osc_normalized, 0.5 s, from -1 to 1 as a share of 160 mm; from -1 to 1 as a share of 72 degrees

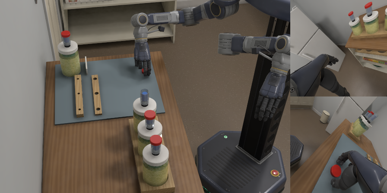R 377 -401 886, 0 0 -100, 55 83 0, 54, tips 15 12 124, 24 81 126, 6 81 125, -10 40 66, -22 39 60. L 355 237 1084, 0 0 -100, -94 -34 0, 96, tips 15 12 123, 21 -106 124, 4 -106 125, -13 -107 122, -28 -104 102. Base. Camera 1417 803 2158, -48 -56 -67, -76 65 0

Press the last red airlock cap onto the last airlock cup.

[-0.004, 0.001, -0.014, 0.000, 0.000, 0.000, 0.13, 0.000, 0.043, 0.000, -0.001, -0.046, 0.000, 0.000, -0.039, 0.000, 0.000, 0.000, 0.000, 0.000, 0.000, 0.000, 0.000, 0.000, 0.000, 0.000, 0.000, 0.000, -1.00, 0.000, 0.000, 0.000, 0.000, 0.000, 0.000, 0.000, 0.000, 0.000, 0.000, 0.000, 0.000, 0.000, 0.000, 0.000, 0.000, 0.000, 0.000]
